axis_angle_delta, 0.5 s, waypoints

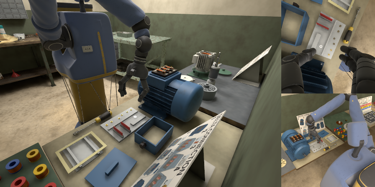R 647 -37 149, -3 -25 -97, -89 -44 14, 74, tips 0 -49 177, 15 47 178, -15 48 178. Camera 1154 -418 534, -65 57 -51, 65 76 2

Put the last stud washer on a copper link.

position: -0.5 -1.3 -7.7; rotation: -0.41 0.31 0.86 9.1; gripper: 7.4; thumb: 0.0 0.0 0.0; index: 0.0 0.0 0.0; middle: 0.0 0.0 0.0
